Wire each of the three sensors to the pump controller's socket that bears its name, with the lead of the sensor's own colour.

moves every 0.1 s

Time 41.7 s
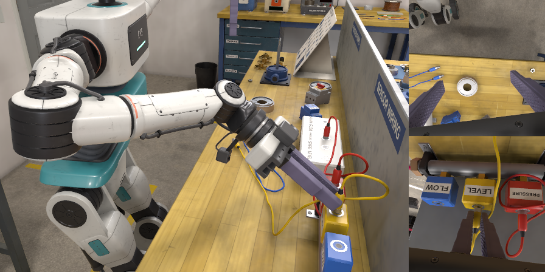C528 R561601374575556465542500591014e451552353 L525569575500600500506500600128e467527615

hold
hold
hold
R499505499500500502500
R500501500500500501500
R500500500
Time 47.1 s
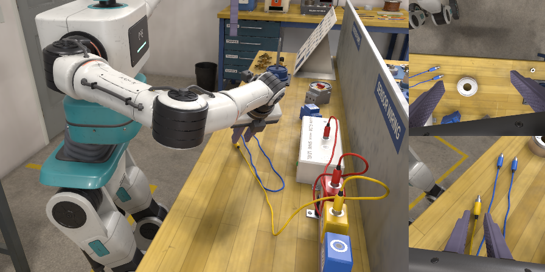C528 R527627479485581557597500526027e492564381 L526569575500600500506500600128e468528614

R497506514500499500500
R496510515
R497512513
R498513509
R498512506
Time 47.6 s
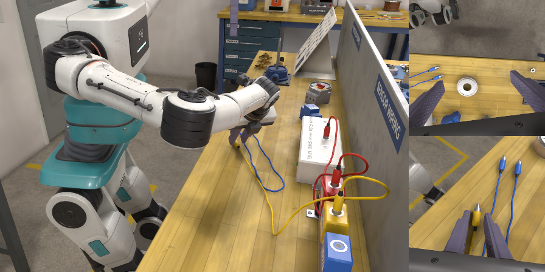C528 R525633486484581557596500527027e495566386 L526569575500600500506500600128e468528614

R499509503
R500505501
R500502501
hold
hold
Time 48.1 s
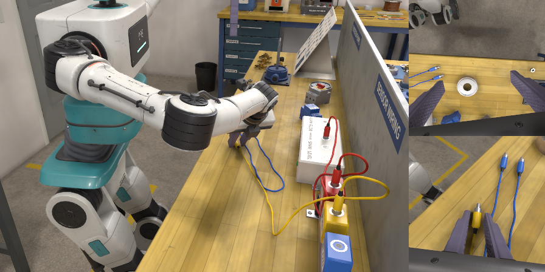C528 R525635487484581557596500527027e495568387 L526569575500600500506500600128e468528614

R500500500500500500473
hold
hold
hold
hold
hold
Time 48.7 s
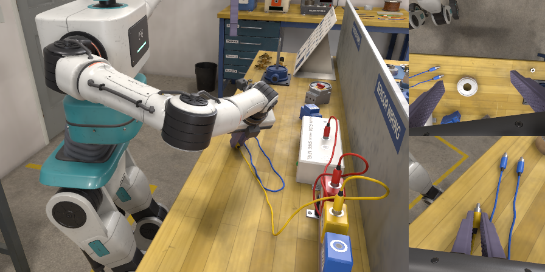C528 R525635487484581557596500527014e495568387 L526569575500600500506500600128e468528614

hold
hold
R502492498
R504482496499500500500
R507469494498499498500
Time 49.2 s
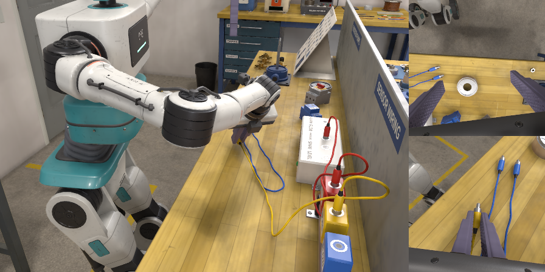C528 R526630486484581556596500527014e495566386 L526569575500600500506500600128e468528614

R509459492496498497500
R510459490492496494500
R510464491489494491500e506466509
R509469492487493490500e506465512
R509472492487493490500
